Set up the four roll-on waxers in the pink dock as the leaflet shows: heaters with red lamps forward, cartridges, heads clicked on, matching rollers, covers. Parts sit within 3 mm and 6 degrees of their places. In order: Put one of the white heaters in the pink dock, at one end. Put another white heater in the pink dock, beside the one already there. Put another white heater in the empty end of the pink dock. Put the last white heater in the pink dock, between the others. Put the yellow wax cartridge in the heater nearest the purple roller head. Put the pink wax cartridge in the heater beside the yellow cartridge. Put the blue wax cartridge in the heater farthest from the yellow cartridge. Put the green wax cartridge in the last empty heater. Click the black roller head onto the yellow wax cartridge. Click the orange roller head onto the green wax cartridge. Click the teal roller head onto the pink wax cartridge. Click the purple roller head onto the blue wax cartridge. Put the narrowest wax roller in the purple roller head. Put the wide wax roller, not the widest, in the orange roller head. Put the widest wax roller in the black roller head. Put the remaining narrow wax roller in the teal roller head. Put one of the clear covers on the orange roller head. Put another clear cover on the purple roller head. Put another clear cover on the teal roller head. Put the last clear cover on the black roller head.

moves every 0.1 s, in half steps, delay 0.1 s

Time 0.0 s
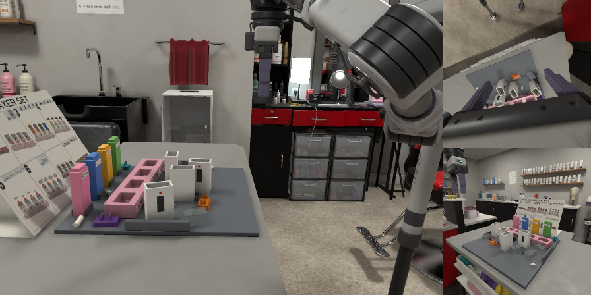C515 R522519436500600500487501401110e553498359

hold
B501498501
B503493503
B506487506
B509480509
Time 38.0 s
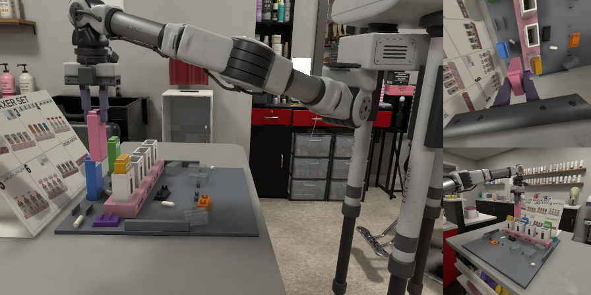C515 R429537447500600500600500501025e512502420

R561500568
R548534553501502498500
R530554534
R515554516
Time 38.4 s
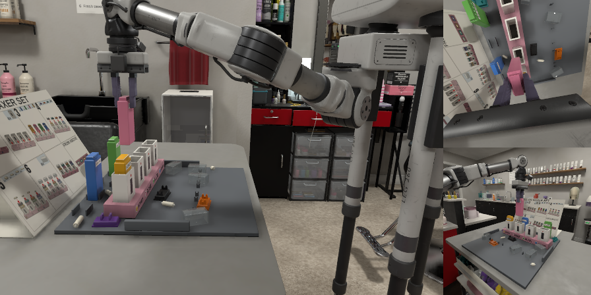C515 R441534461500600499600500499025e516499417

R505534504
hold
R500500500
hold
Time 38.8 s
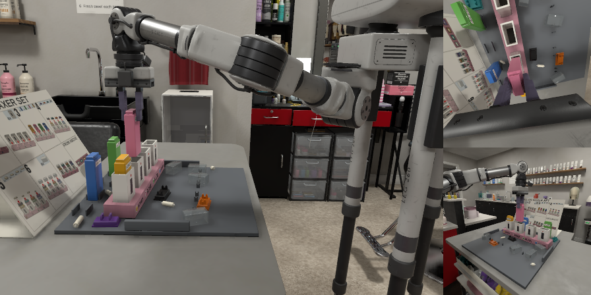C515 R443542463501600500600499499025e517503415

R500502500
R500508500
R501514498499500502500
R499520497
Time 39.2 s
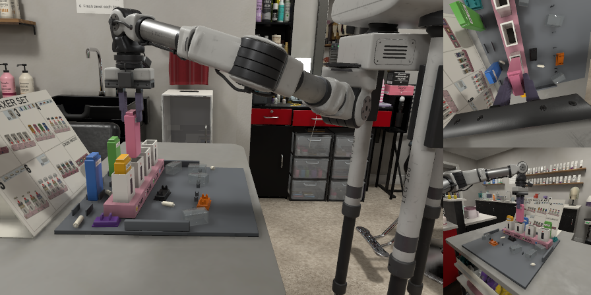C515 R443543463501600500600499499025e517503415

R500526500
R500544500
R500562500
R500572500
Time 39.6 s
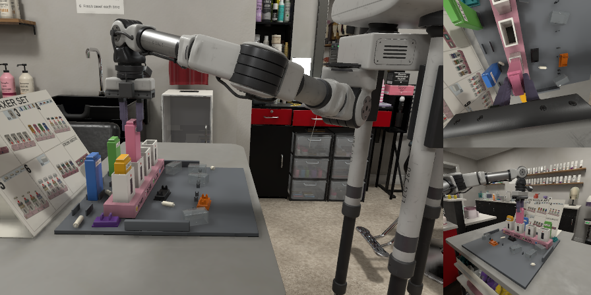C515 R443550463500600499600500499025e517506413

R499570497
R500554500
R500536500
R500520500
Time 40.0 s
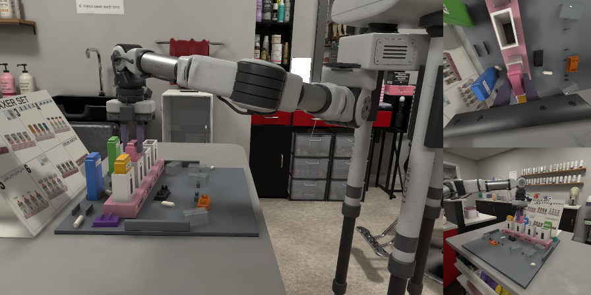C515 R443563463500600499600500499025e517513411

R500514500500500500515
R500506500500500500511
hold
hold
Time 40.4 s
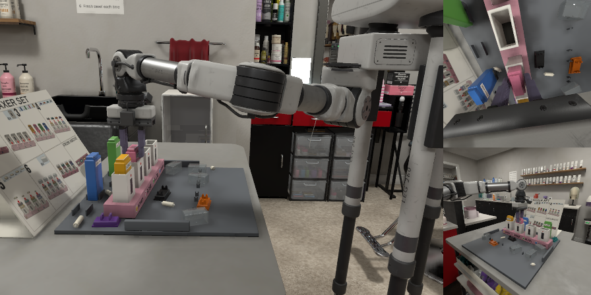C515 R443566463500600499600500499036e517514411

hold
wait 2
R500458500
R498424499500500500508
R479436497500498500500
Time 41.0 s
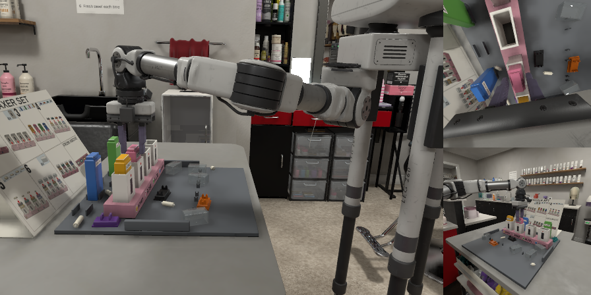C515 R443560463500600499600500499036e517513411

R453478491
R415508485501498498500
R388518479
R400522482500498500500
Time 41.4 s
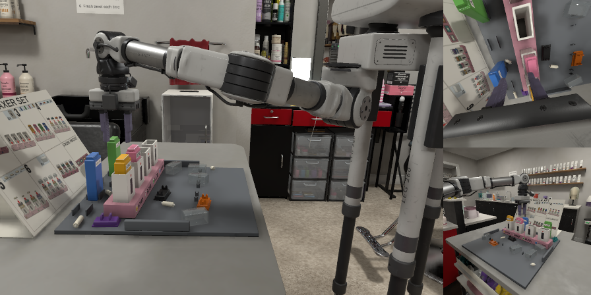C515 R431556461501600500600499500044e512510417

R431520488
R464512492499498502500
hold
hold
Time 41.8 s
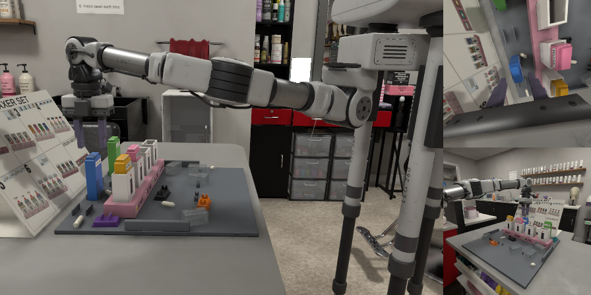C515 R419559458501600500600499501044e503512429

hold
R499516502
R499530502
R500540500
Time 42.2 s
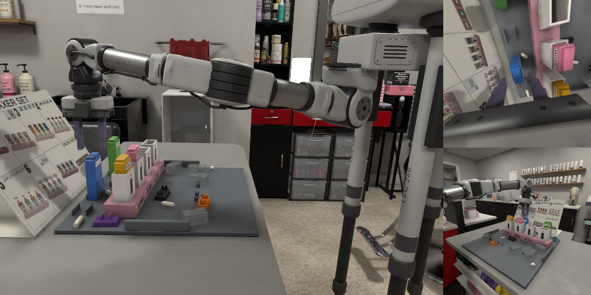C515 R419561458501600499600499501044e503513429

R498538499
R500534500
R500528500500500500470
R501516498
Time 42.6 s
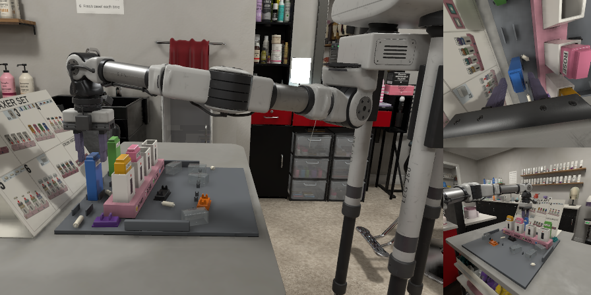C515 R419569458501600499600499501044e503517428

R500508500
hold
hold
R500500500
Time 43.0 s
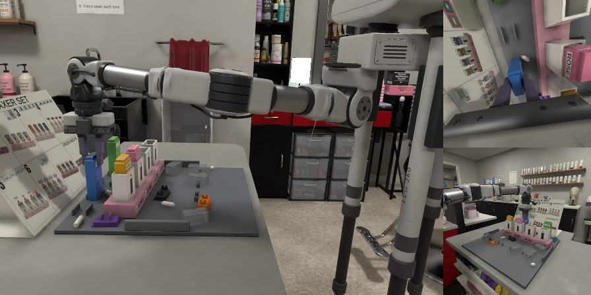C515 R419570458501600499600499501026e503518428

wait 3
R500490500
R500476500
R501454503
R505436509
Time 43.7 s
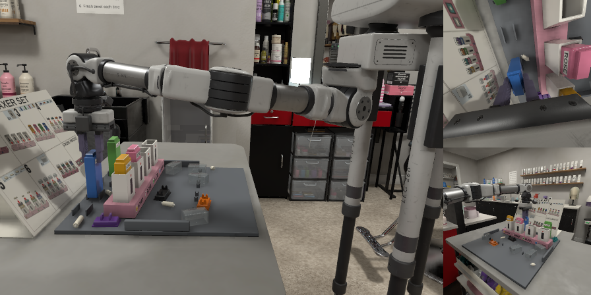C515 R419567458501600499600499501026e503517428

R515424529
R528420553
R542422577
R548428591500502500500
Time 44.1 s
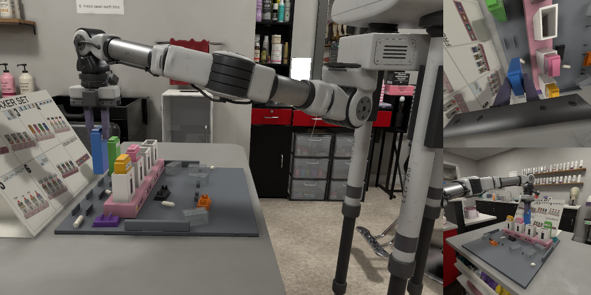C515 R422552466501600499600499501026e504509430

R551446599e498476519
R554464598500502500500
R554484598
R554494598501502498500
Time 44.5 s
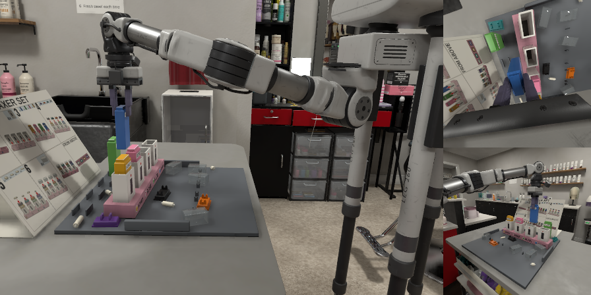C515 R433542486500600499600500500026e504504433

R551500594501502498500
R545500587
R534498564500502500500
R523498541
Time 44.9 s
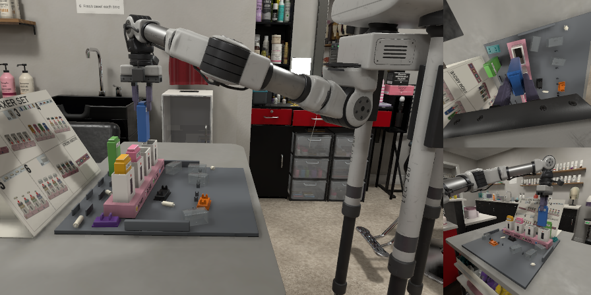C515 R442542505500600499600500499026e502502439

R509500518
R503500508
hold
R500498500
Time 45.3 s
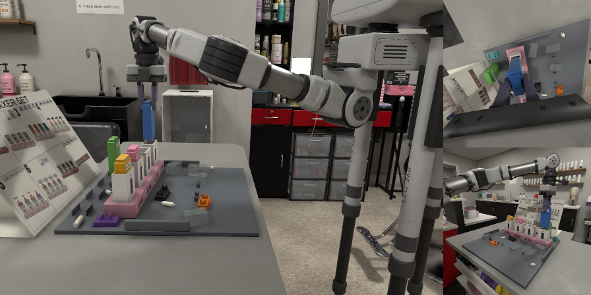C515 R444542509501600499600499498026e501502441

hold
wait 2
R499498497
hold
hold
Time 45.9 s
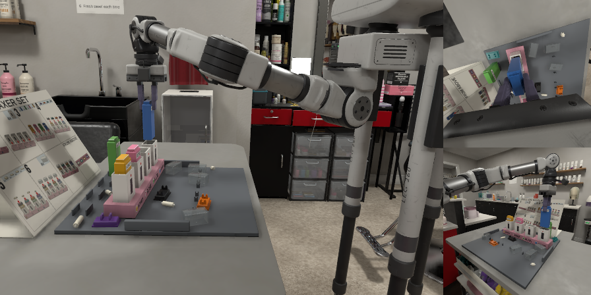C515 R444542508501600499600499498026e501502441

hold
R500508500
R501516498
R501522498
R500526500
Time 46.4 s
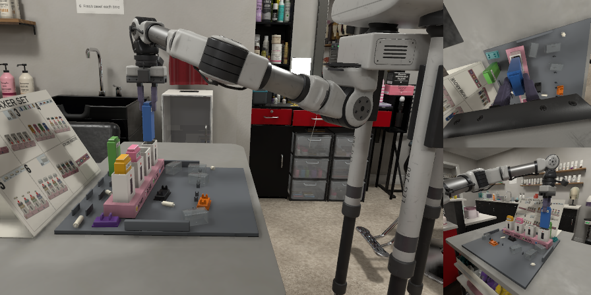C515 R444543508500600499600500498026e501502440

R500544500
R500562500
R500572500
R501572498
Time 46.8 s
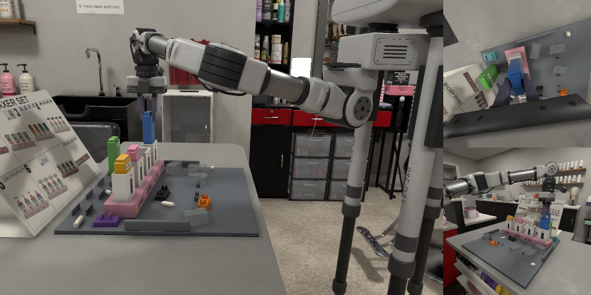C515 R444552508500600499600500498026e500506439

R501554498
R501536498
R500520500
R500514500500500500514
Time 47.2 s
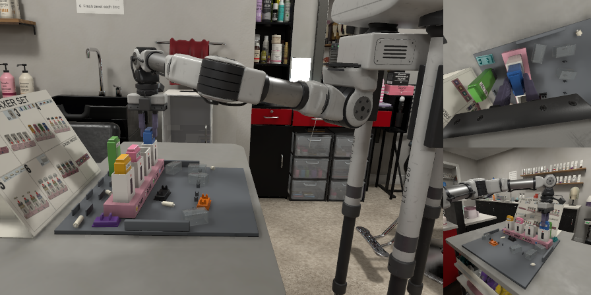C515 R444564508501600500600499498026e499512437

R500506500500500500510
hold
hold
hold
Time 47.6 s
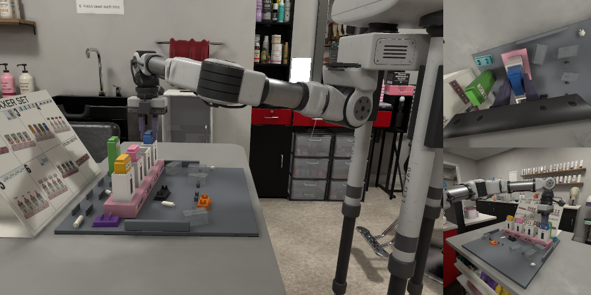C515 R444566508500600500600500498026e499513437

hold
hold
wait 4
R499476502
R499454502
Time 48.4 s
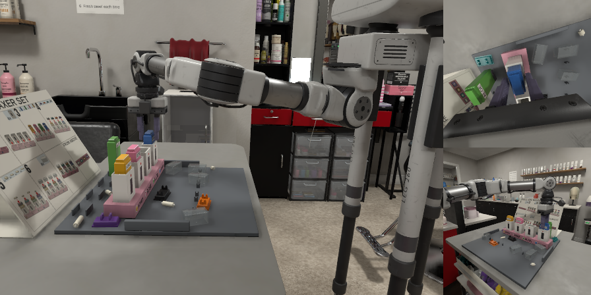C515 R444566508500600500600500498036e499513437

R497440501
R488444497500500500509
R460464492500498500500
R428488489500496500500
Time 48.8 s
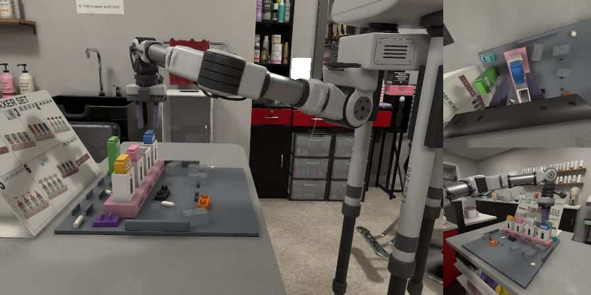C515 R443555508500600500600500498036e500508439

R401512485500496500500
R391524482500496500500
R410530485500496500500
R441528490499496502500
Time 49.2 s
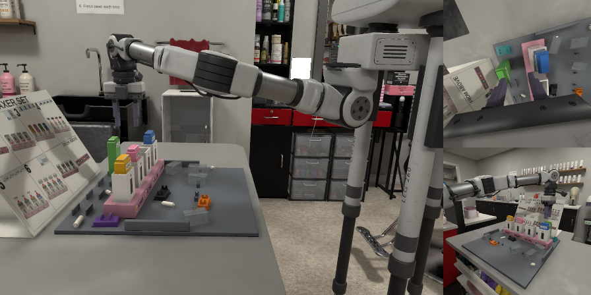C515 R425555505501600500600499501045e496509450

R471518495
hold
hold
hold
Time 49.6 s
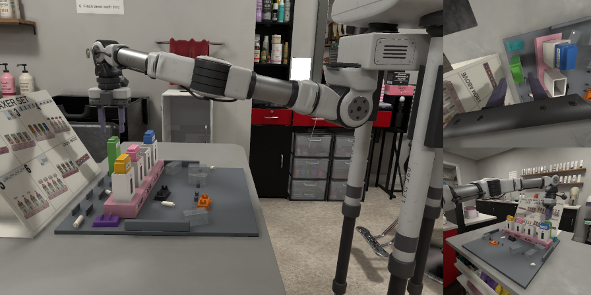C515 R418559503501600500600499502045e494512456

R500516500
R500532500
R500540500
R500538500
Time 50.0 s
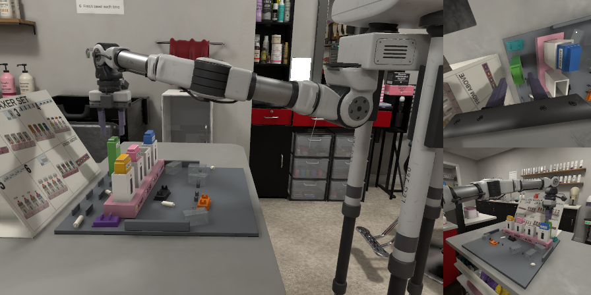C515 R418562503500600499600500502045e493513455

R500532500
R500528500500500500469
R500518500
R500508500
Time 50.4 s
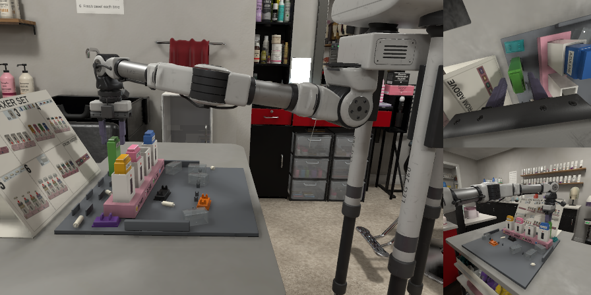C515 R418569503501600499600499502045e493517454

hold
hold
hold
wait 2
R500488500
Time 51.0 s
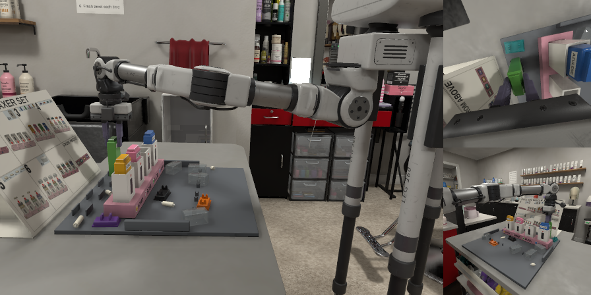C515 R418570503500600499600500502025e493517454

R500472500
R503446499
R509424495
R526410481500502500500
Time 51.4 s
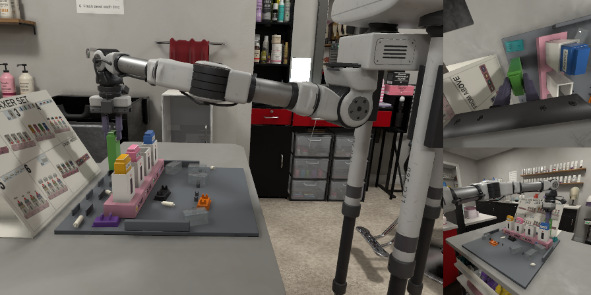C515 R418563503500600499600500502025e493515454

R546404468
R566410453500504500500
R579424444
R582456441498504499500
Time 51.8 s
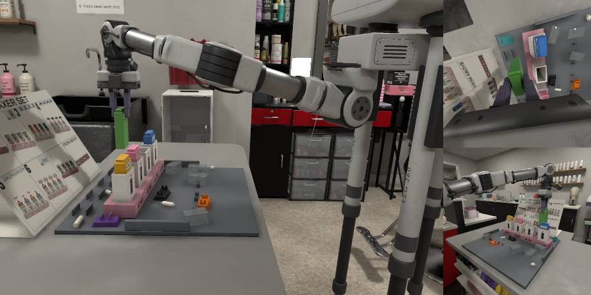C515 R428544496500600500600500500025e498505445

R576484445
R558502461499502497500
R539508474501502498500
R518508489
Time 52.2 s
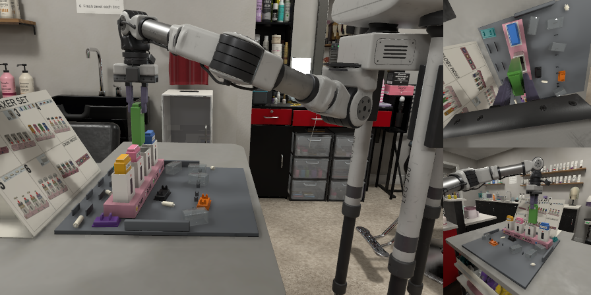C515 R442541487500600499600500499025e507501429

hold
hold
hold
R500506500
R500514500
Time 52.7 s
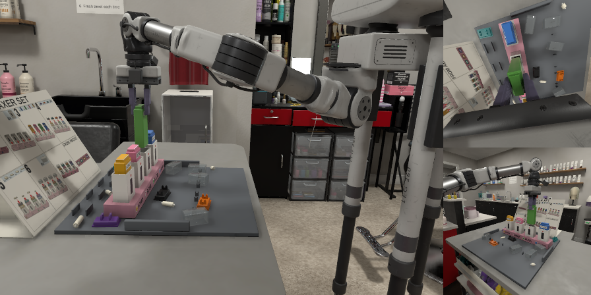C515 R443542486500600499600500498025e508502426

R500522500
R502528501
R502544501
R500560500
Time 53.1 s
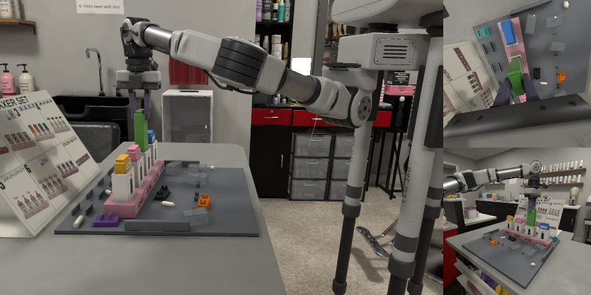C515 R443546486500600499600500498025e508503425

R499572497
R500570500e496540489
R501554498e497532492
R500536500e498524495
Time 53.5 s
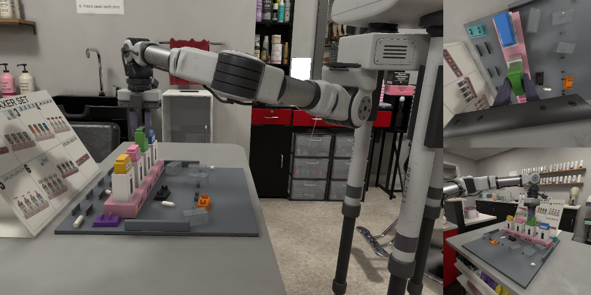C515 R444560486500600499600500498025e508510423

R500522500e499512497
R500514500500500500515
R500506500500500500511
R500500500
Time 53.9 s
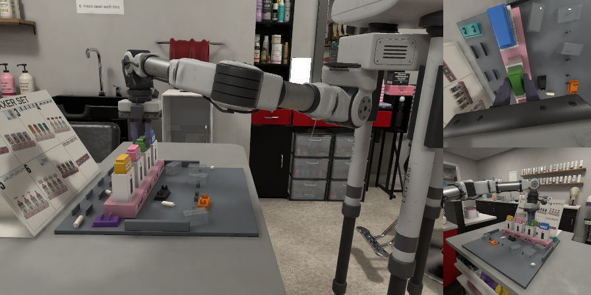C515 R444566486500600499600500498025e507514422

hold
hold
hold
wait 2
R501470498500502500500
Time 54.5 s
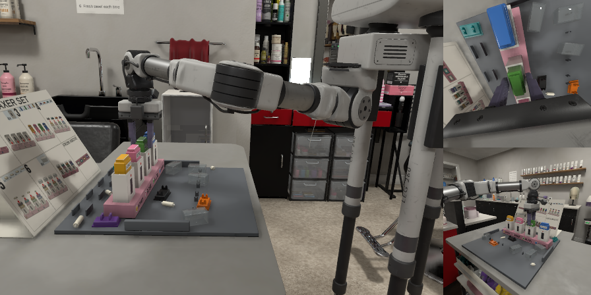C515 R444566486500600499600500498036e507514422

R504442497500508500500
R510426489500524500500
R516434479500540500532
R521458468500558500500
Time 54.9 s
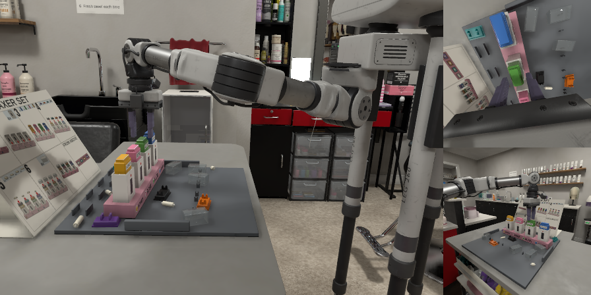C515 R444556485500600500600500491036e508509422

R527484462500572500500
R529500461500578500500e529504461
R529504461500580500500e532490464
R529516461498580499500e532498464
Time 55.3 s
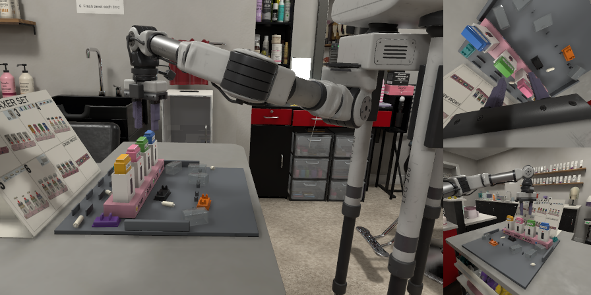C515 R450551478500600500584500446055e514509416

R530536459498578499500e529524461
R528570458501578498500e529548456
R528596460501578498500
R527612462500576500500
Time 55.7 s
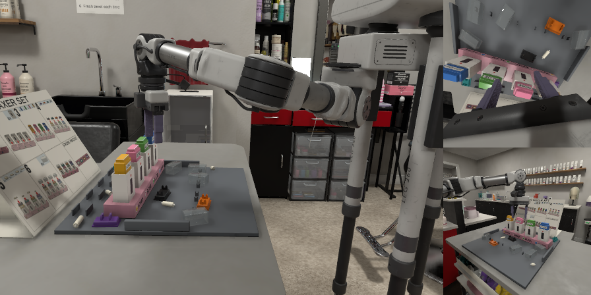C515 R456558470500600500543500410068e520512407

R525610465500570500500
R519584474500552500500
R512554484500534500500
R506524492499516502500
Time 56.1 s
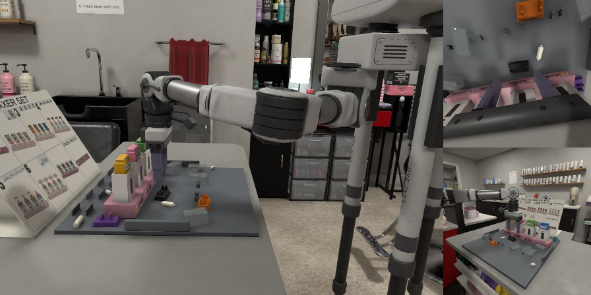C515 R461579463500600501496501400068e527525400

R504508497
hold
hold
R500524500
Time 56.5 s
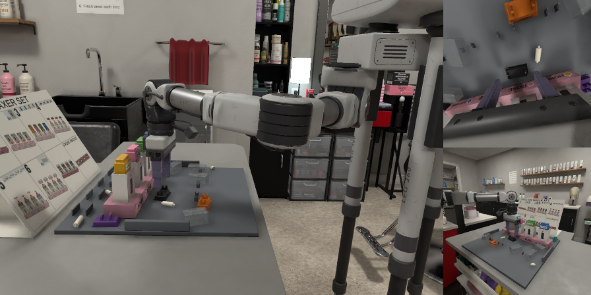C515 R462582462500600500489500401068e528526399

R499544502
R499548502
R499532502500500500469
R500518500
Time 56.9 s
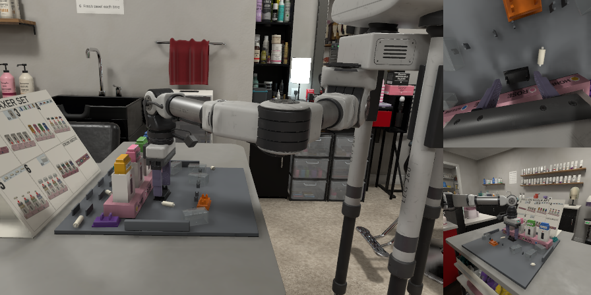C515 R462589462500600500489500401068e528530400

hold
hold
R500500500
hold
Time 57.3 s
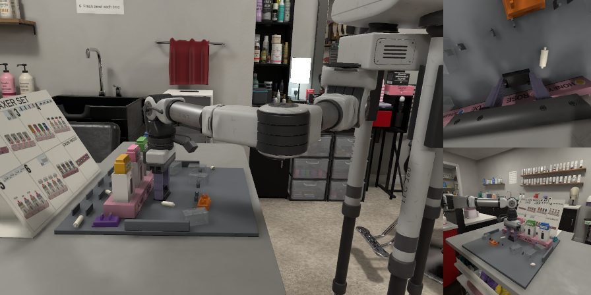C515 R462592462500600500489500401050e528531400

hold
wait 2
R500484500
R500466500
R500434500
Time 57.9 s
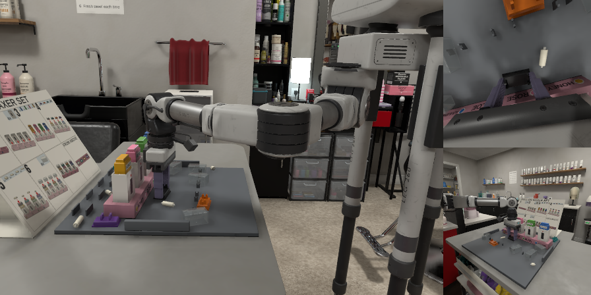C515 R462590462500600500489500401049e528530400

R500408500
R497388496
R492384489
R470386469499496497500
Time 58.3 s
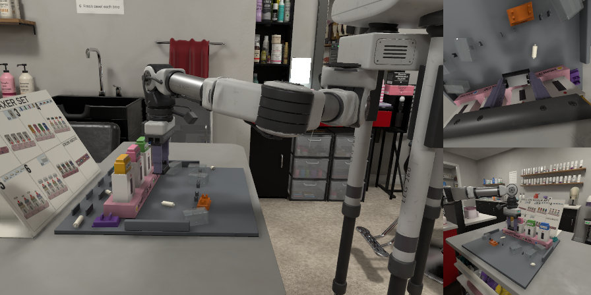C515 R461570462500600500489500401049e528521400

R450396446499492497500
R430430423500490500500
R422470415499490502500
R436504428499490502500
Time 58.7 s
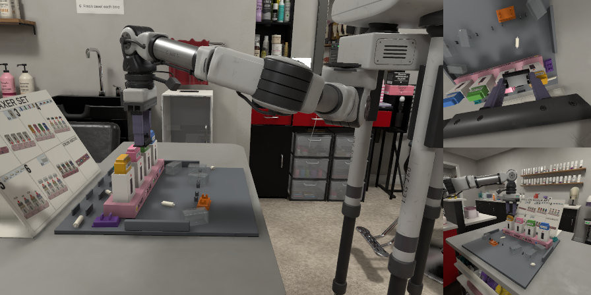C515 R451552449501600500495500400049e526511403

R458520452
R480518477
R493508492
R498502499
